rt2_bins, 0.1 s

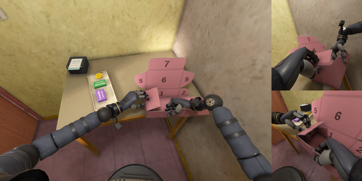R 441 -150 839, -34 48 -81, 86 50 -7, 0, tips 14 39 124, 20 53 125, 5 50 123, -11 46 119, -27 49 109. L 479 -25 881, 29 -77 -57, -52 38 -77, 20, tips 10 -33 122, 21 -67 124, 4 -68 123, -13 -69 122, -28 -70 110. Base. Head 3 52. Camera 124 5 1442, 61 4 -79, 6 -100 0

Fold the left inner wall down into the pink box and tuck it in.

0 128 128 128 128 128 128 254 128 128 128 128 128 128 128 128 128 128 128 128 128 128 128 127 127 129 135 122 118 154 129 129 129 128 127 128 128 127 128 128 128 128 128 128 128 128 128 128 128 128
